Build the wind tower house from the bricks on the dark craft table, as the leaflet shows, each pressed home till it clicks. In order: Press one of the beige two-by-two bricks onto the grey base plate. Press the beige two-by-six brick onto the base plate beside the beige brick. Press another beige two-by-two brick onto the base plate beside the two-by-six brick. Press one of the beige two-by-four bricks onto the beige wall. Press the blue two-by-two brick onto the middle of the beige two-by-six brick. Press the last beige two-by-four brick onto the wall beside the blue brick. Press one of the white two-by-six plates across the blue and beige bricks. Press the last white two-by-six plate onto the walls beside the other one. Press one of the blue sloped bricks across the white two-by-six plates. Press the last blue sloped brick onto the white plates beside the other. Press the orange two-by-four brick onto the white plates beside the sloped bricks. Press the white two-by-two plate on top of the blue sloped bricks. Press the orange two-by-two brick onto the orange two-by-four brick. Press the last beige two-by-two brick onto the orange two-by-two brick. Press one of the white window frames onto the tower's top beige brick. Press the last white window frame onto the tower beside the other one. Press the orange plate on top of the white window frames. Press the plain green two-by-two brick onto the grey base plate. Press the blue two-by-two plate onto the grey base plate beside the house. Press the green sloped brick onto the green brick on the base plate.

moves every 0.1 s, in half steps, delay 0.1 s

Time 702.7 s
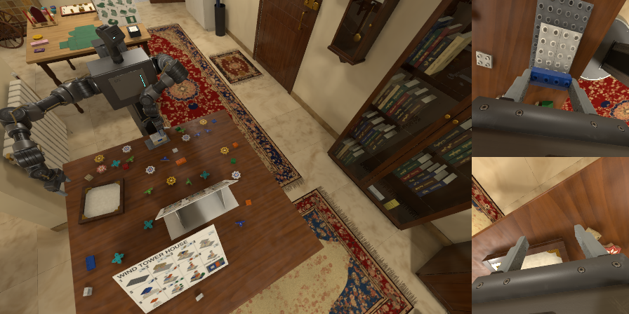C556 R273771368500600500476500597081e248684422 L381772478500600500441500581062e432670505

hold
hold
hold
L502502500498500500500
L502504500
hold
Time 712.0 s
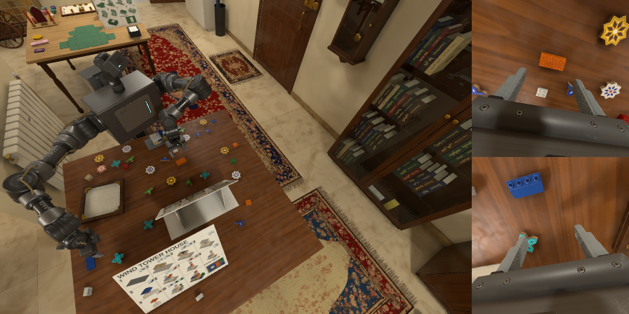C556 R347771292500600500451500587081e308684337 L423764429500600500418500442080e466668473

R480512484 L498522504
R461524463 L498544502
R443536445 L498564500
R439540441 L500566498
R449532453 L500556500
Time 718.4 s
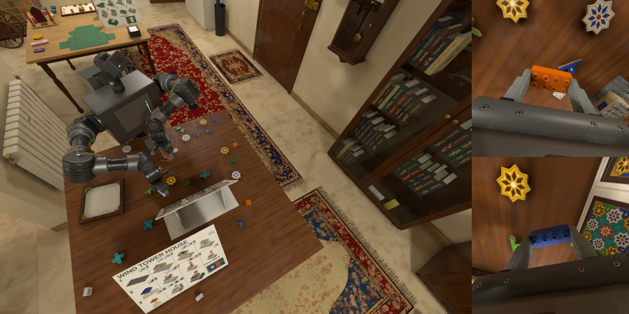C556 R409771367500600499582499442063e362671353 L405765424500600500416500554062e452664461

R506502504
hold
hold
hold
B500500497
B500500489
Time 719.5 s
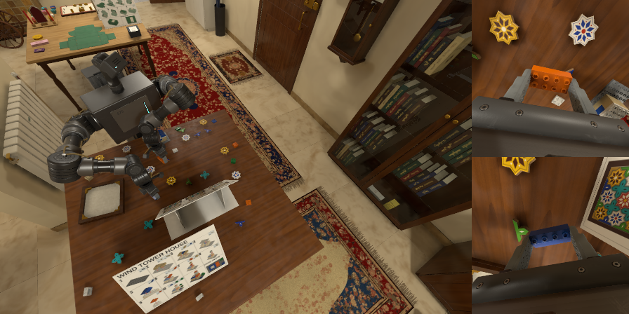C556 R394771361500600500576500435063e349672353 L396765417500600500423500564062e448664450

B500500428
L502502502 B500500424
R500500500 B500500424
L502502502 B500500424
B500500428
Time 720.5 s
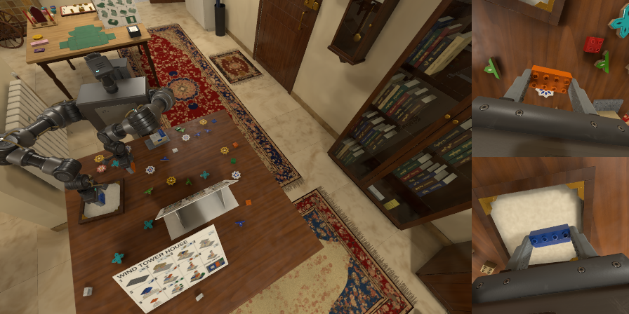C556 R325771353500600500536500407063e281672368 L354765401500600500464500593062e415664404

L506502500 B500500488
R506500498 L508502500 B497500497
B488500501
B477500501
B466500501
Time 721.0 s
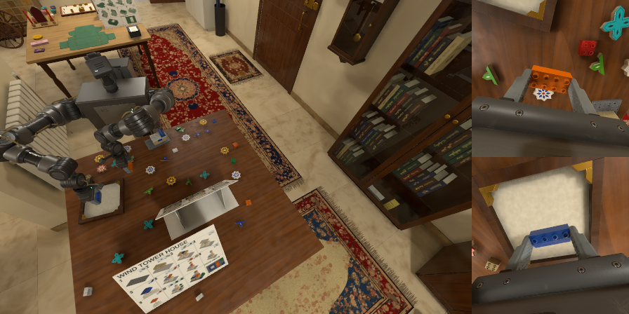C556 R321772356500600501533501406063e275672373 L352766403500600501467499595062e411664402

B457500501
R502500504498500500500 B448500501
B441500501
B437500501
B434500501
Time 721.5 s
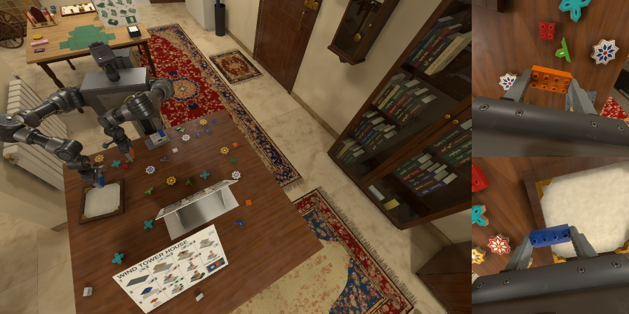C556 R315771382500600500533500406063e270672397 L346765429500600501467499594062e406664426

B433500501
B433500501
B436500499
B440500500
B447500501
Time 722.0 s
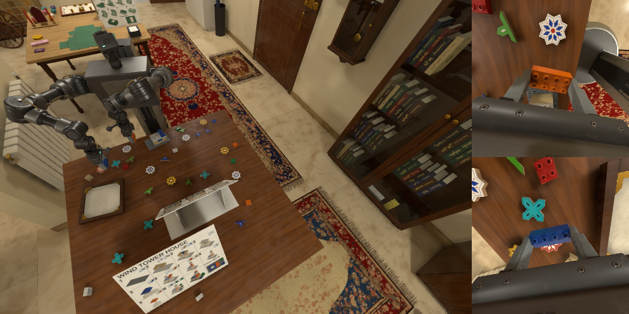C556 R309772415500600500533500406063e262671431 L339766462500600501467499594062e398664461

B454500501
B464500502
B475500501
B487500501
B497500504
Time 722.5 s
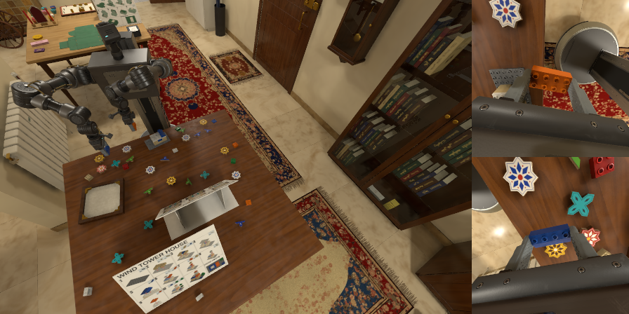C556 R304771436500600499534499406063e257670453 L335765483500600500467500594062e393663484

B507500516
B515500533
R510504498 L508506500500498500500 B522501549
R510502500 B527501560
B529502563
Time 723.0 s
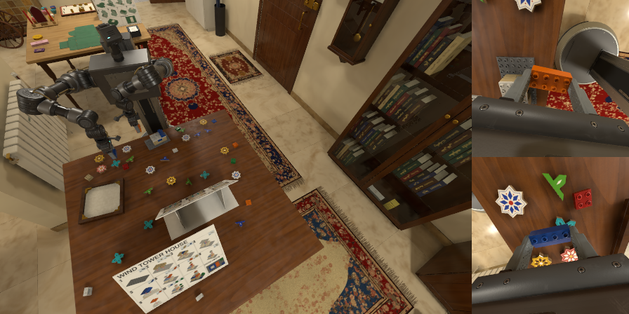C556 R322771428501600499544499410063e269670443 L347765478500600500455500590062e402663486

B528501560
L504500498 B523501551
B517501539
B510500523
L502502500
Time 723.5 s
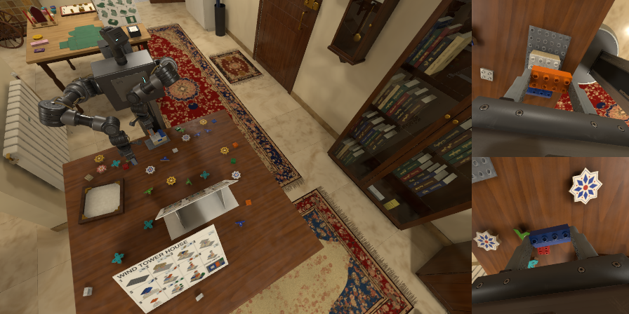C556 R352771419500600499559499420063e303671422 L367765473500600500440500580062e424664491

R494494508 L494496508
hold
hold
hold
R504502500
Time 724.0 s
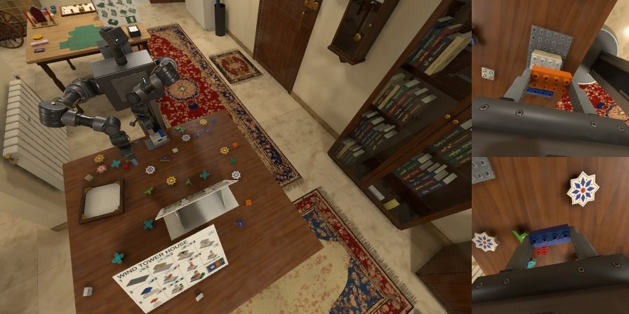C556 R353771418500600499560499420063e304672421 L368765472500600500439500579062e424664491

hold
hold
hold
hold
R502502502 L526484509
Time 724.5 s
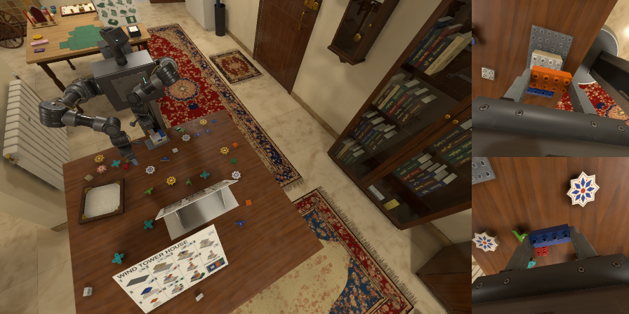C556 R353771418500600499560499420063e304672421 L368765472500600500439500579062e425664491

L550462515
L576442520
R506500506 L590434520
R515500530 L593430524500502500500
R527498561 L589430528
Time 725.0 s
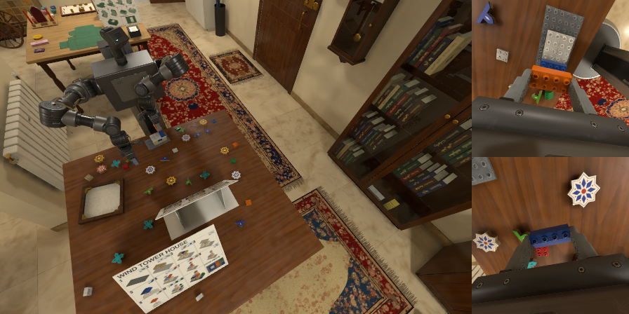C556 R354771419500600499560499420063e304671421 L383753476500600500439500579062e437657500

R538494591 L587428534e524444565
R546492607500502500500 L587426538e518444566
R547494613 L585426540e514446570
R547494613 L581426544502502500500
R545494613 L577426548
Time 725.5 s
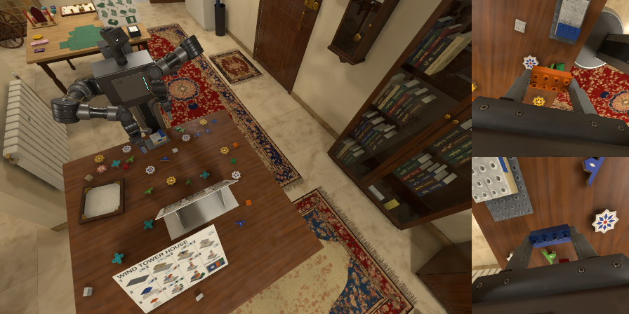C556 R363769443500600499559499420063e317670425 L403734485500600499440500580062e455646524

R547494611502500500500 L573424552
R545494609502502500500e539492525 L569426554
R544496603e537490527 L563430549
R534496579 L549448539
R523500553 L533464527
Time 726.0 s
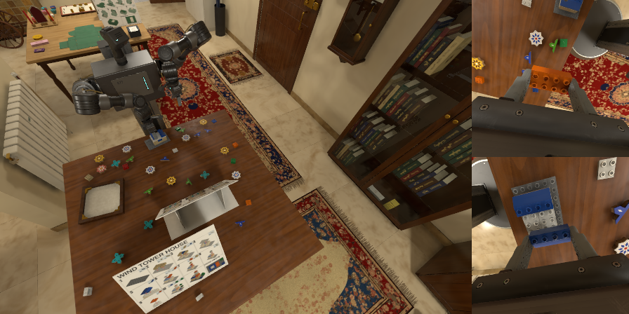C556 R374768470500600500559499419063e337668437 L419716497499600500441500581062e464640550

R513500526 L518482512
hold
L506500500500502500500
hold
hold
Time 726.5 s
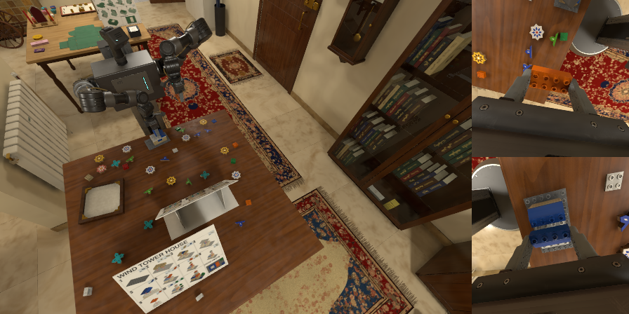C556 R376767475501600500559500419063e342668441 L422712500500600500441500581062e465639556

L504502500
hold
hold
R504504498
R504504498 L504500500
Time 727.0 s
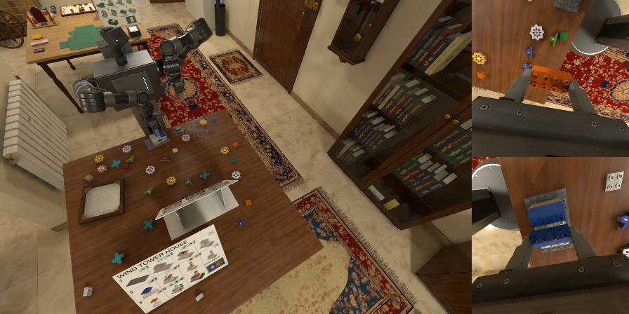C556 R376767475501600500559500419063e342668441 L422712500499600500442500581062e465639556

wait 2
L504502500
hold
R502510500500500502500
R502524500
R500532500
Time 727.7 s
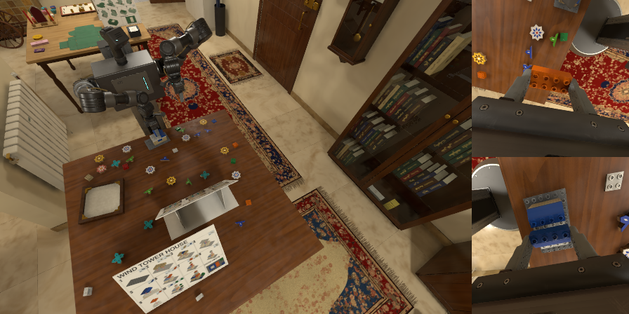C556 R376768475500600500559500419063e342669441 L422712500499600500442500581062e465639556

R502532500
R504524500
hold
hold
hold
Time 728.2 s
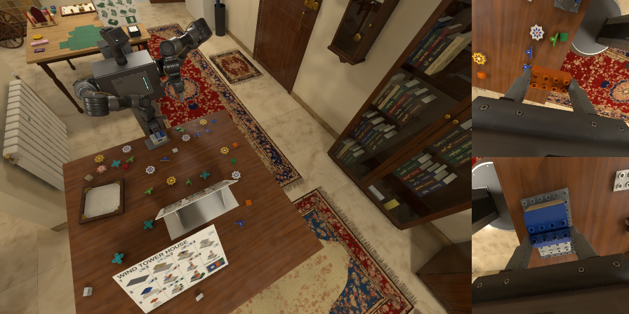C556 R375774475500600500559500419063e344673440 L422712500499600500442500581062e465639556

hold
R504504500
hold
R504506500
hold
R502506500
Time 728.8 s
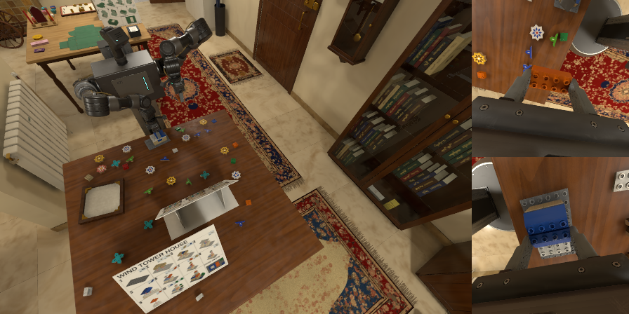C556 R376774475500600500559500419063e344674440 L422712500499600500442500581062e465639556

R502512500
R502518500
R502524500
R502530500
R502526500
hold
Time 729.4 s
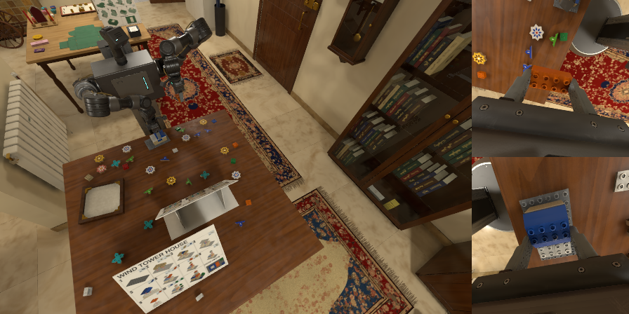C556 R376775475500600500559500419063e345675440 L422712500500600500442500581062e465639556

hold
R502514500
R502506500502500502510
R502504500
hold
R502502500500500500500
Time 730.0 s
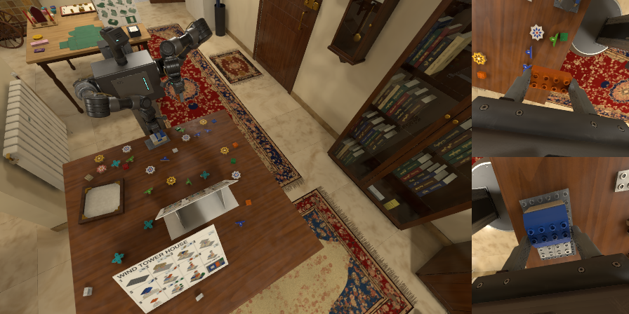C556 R376776475500600500559500419073e345675440 L422712500499600500442500581062e465639556

hold
hold
R504498500
R504476500
R502452494500502500476
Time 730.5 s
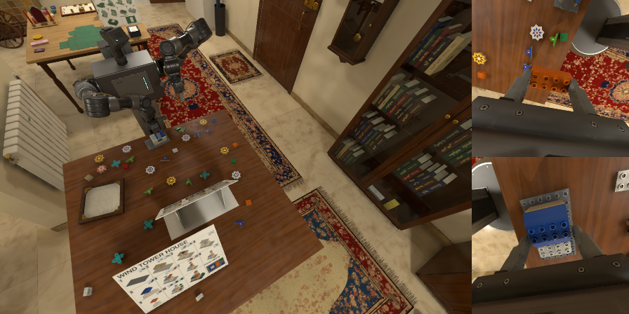C556 R376775475500600500559500419073e345675440 L422712500499600500442500581062e465639556

R493452472500520500500
R483468450500542502500 L502504498
R478490429500558502500e405490440 L490520486
R476504421500564500500e401500438 L475540471
R474510417500566500500 L459558459
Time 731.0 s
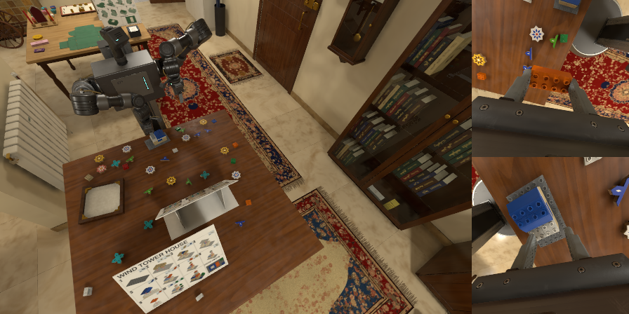C556 R372766464500600500532500405049e335668436 L420715498500600500441500581062e465639554

R472512417500566500500 L447570451e437496374
R472510417500568500500 L441574451
R472510417498568502500 L439576453
R472510417498568502500 L437574455498500500500
R474510419498566500500 L435574456
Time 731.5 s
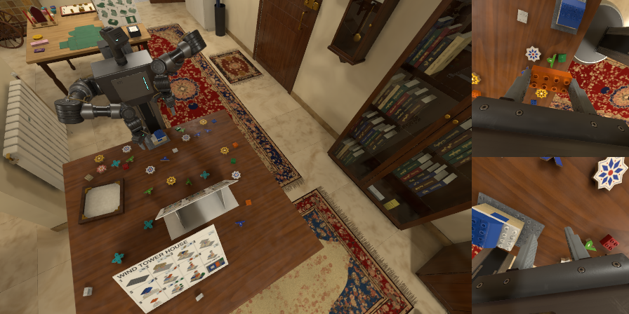C556 R364768444500600500474500403049e320671426 L406732486500600501441499581062e458643532

R472510417500566500500 L433572458
R472510419500566500500 L431572460
R474508423498564500500e417514474 L429572464e392532393
R478508429498558500500 L427572468
R483506446498544500500 L425570472
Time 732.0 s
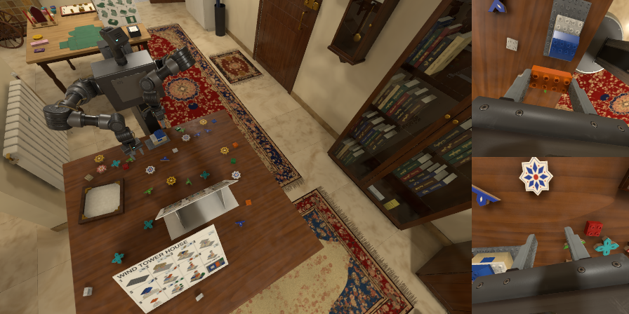C556 R357770424500600500426500433049e308675420 L388750476500600501441500581062e445653508

R489504464500530502500 L425568474
R494502482500516502500 L429568476
R500502494 L438564481
L462554489
L482542496
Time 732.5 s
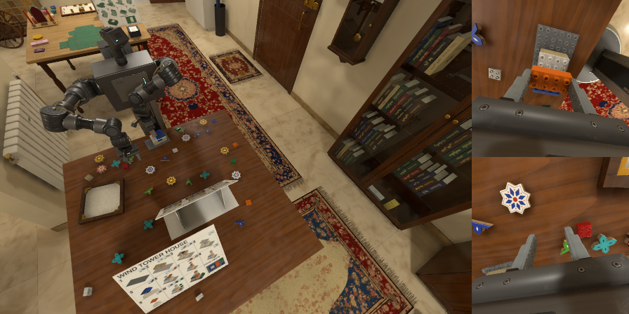C556 R354771417500600500414500448049e304677419 L370766470500600501441500581062e427664492

L498524498
hold
hold
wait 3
L504504502
L504504504
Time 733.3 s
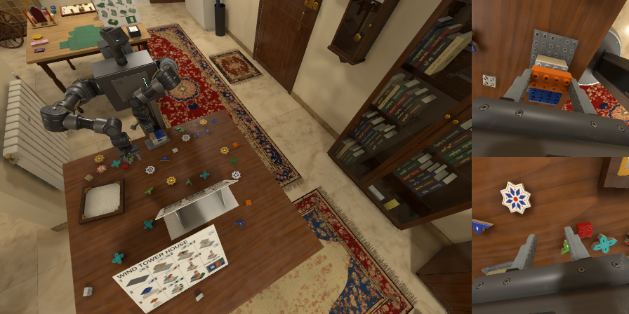C556 R354771417500600500415500448049e304677419 L369770470500600500441500581062e424669489

hold
hold
hold
L502516498
L500526496
L500524498
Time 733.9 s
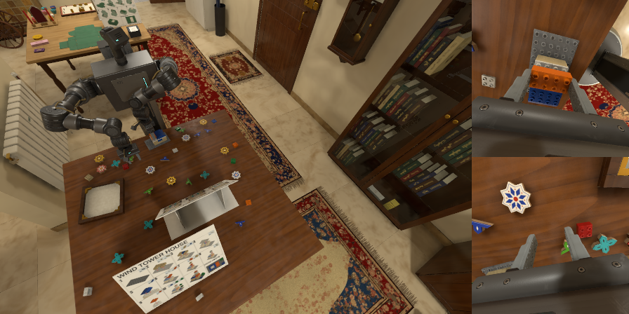C556 R354771417500600500415500448049e304677419 L369771470500600500441500581062e424669488

hold
R502500502
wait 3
L504504500
hold
L504506502
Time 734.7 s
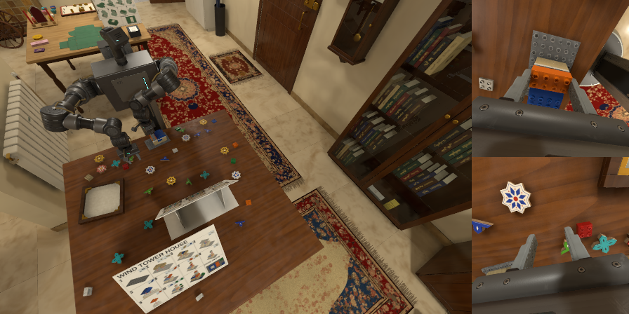C556 R354771417500600500415500448049e304677419 L368773469500600500441500581062e424672487

L504506502
L504508502
L502512500
L502518500
L502524500
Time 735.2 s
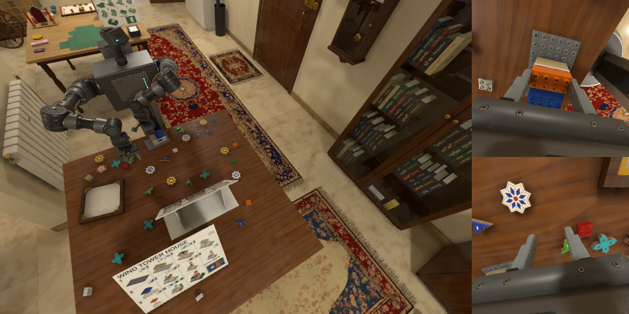C556 R354771417500600500415500448049e304677419 L368774469500600500441500581062e424672487

L502530500e454514483
hold
hold
hold
L504514502
L504506502500502500510
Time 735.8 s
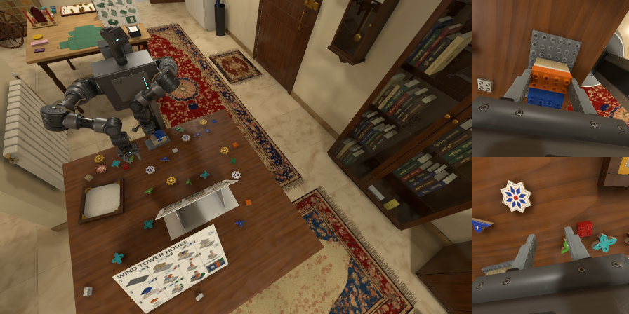C556 R354771418500600500415500448049e304677419 L368775469500600500441500581062e423672487

L502504502
hold
L502500502
hold
hold
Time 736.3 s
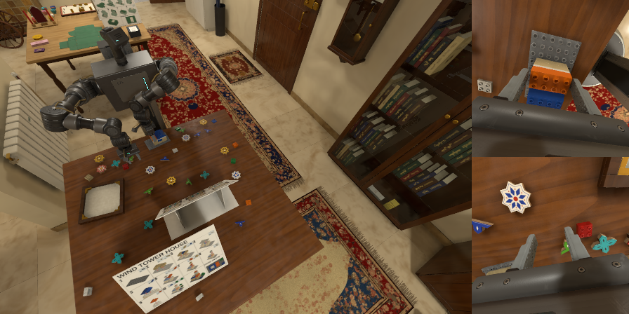C556 R354771417500600500415500448049e304677419 L368775469500600500442500581072e423672487

L504498500
L508472500
L518446498500496500476
L560454489496482502500
L606482482492466502500
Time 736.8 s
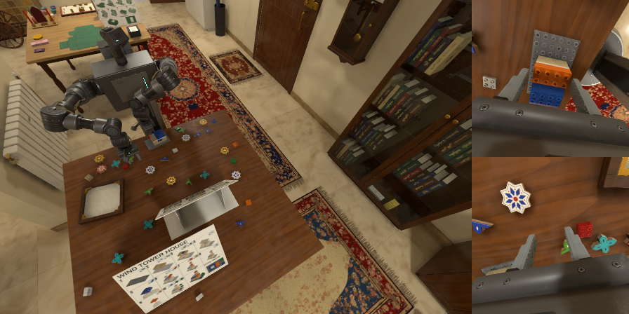C556 R354771417500600500415500448049e304677419 L369769469500600500441500581070e425668489

L637506475490456502500
R510504502 L645514475488454502500
R526506515 L645516477488454502500e563510533
R547508531 L646516481488454502500e559508537
R571512548 L646516483488456502500
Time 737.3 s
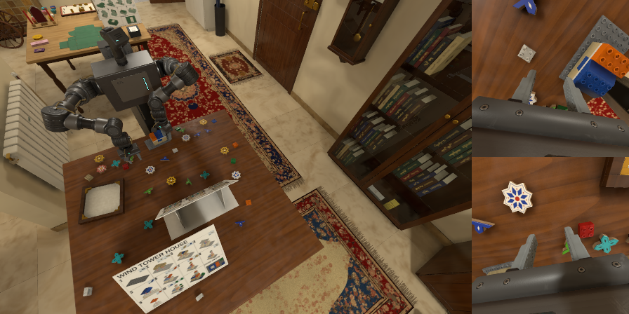C556 R355771417500600500415500448049e306677419 L396768464500600492420504559048e450669502

R587514556 L646516487490456502500
R593518558 L646516489490456502500
R593518558 L646514493490456502500
R591516558e550514519 L646514497488456500500e533510537
R591516560e547512523 L646514501488458500500e527508535
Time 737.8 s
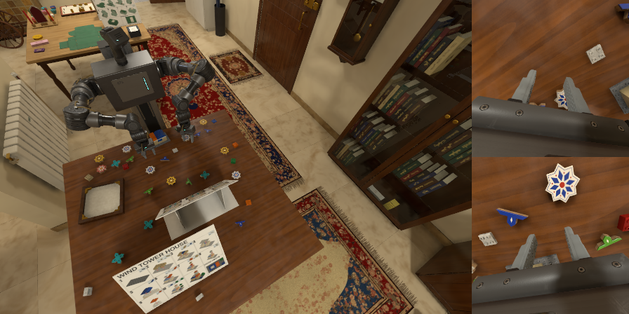C556 R376774431499600500415500448049e326681425 L436772460503598483402506520048e471675519

R593516560e547514525 L646516503488458502500e523510533
R593516558e545516527 L646516507490458502500e523516531
R589516554 L646516511490458502500e525530533
R581516550 L644514513490458500500
R563514539 L644516517488458500500
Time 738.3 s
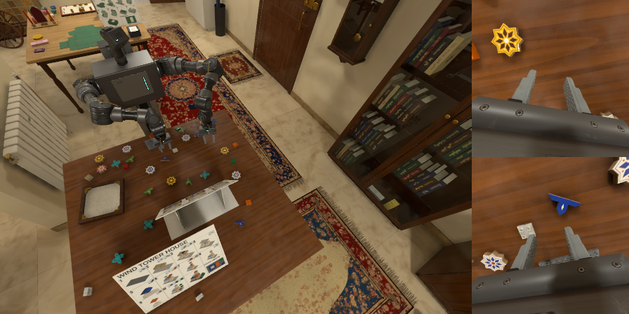C556 R398778446499600500415500448049e348685439 L472775462509597476402505482048e482683535

R545508527 L642514519488456502500
R524506511 L632514519490458502500
L618512517490462502500
L588510512492472500500
L560508509496482500500
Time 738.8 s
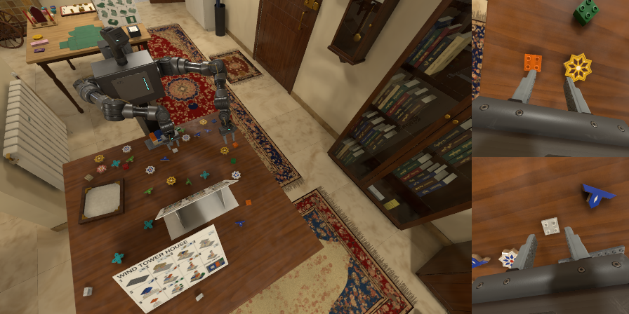C556 R407779452499600500415500448049e356688447 L506778467517595473414501448048e488691544

L530506503498492500500
L512504500
hold
R504504500
hold
hold
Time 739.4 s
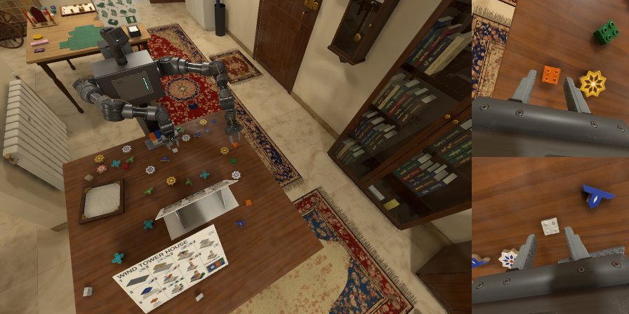C556 R407779452500600500415500448049e356688447 L514778468520594472419500442048e488693545

hold
R504504498 L500506496
hold
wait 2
R504526498
R504550500
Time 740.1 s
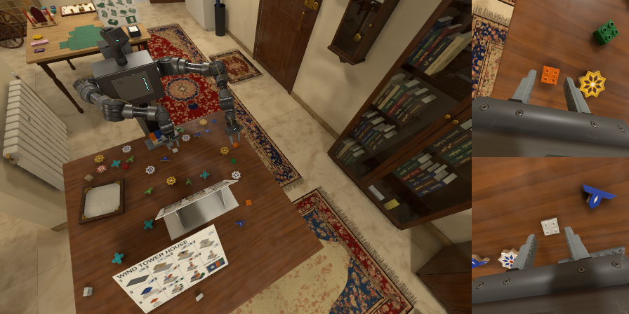C556 R407779452500600500415500448049e356688447 L514778468520594472419500442048e488693545

R504558500
R504546498500500500460
R502526498498500498460
R502512498498500500460
R504502500500500500464
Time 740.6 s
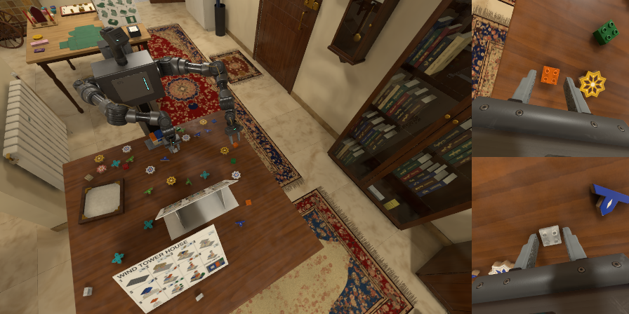C556 R407789452500600500415500448036e357695446 L514779468520594472419500442048e488693545

hold
hold
R504504498
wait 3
R504498498
R504470498
